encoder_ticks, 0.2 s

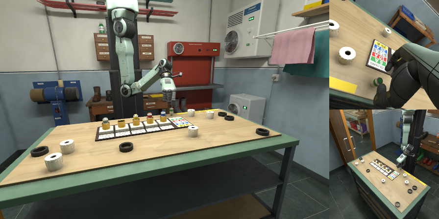R joints -46 -6 132 -32 -104 46, 406 200 73, 0 0 -100, 97 -24 0, 23, tips 22 27 129, 23 86 131, 8 53 90, -13 48 80. Torso joints 685. Base. Camera 1236 -121 300, -91 31 -27, 32 95 -2
1523,1979,3555,1680,870,2568,23,22,27,129,23,86,131,8,53,90,-13,48,80,685,0,0,2048

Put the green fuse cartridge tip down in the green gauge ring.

1521,1966,3533,1684,898,2588,20,22,29,129,23,84,130,8,53,89,-13,48,79,685,0,0,2048
